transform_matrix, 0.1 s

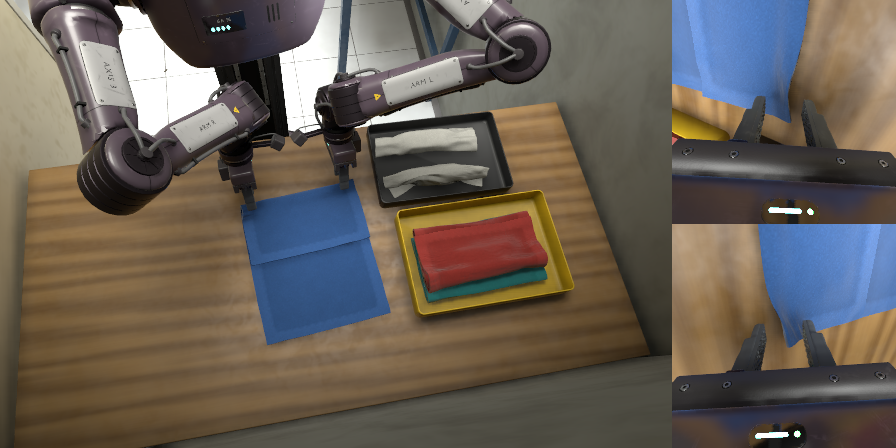R 265 -80 46, 37 -2 -93, 93 -5 38, 39. L 276 134 46, 37 -2 -93, -93 5 -37, 39. Base. Camera 693 -45 1012, -30 13 -94, 30 95 3
right matrix: 0.056 0.925 0.375 0.265 0.998 -0.051 -0.024 -0.080 -0.004 0.375 -0.927 0.046; gripper: 0.039
left matrix: -0.053 -0.928 0.369 0.276 -0.999 0.047 -0.024 0.134 0.005 -0.370 -0.929 0.046; gripper: 0.039
base: 0.000 0.000 0.000

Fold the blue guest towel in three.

right matrix: 0.056 0.967 0.249 0.266 0.998 -0.054 -0.015 -0.080 -0.001 0.249 -0.968 0.061
left matrix: -0.053 -0.967 0.248 0.278 -0.999 0.050 -0.019 0.134 0.006 -0.249 -0.968 0.061
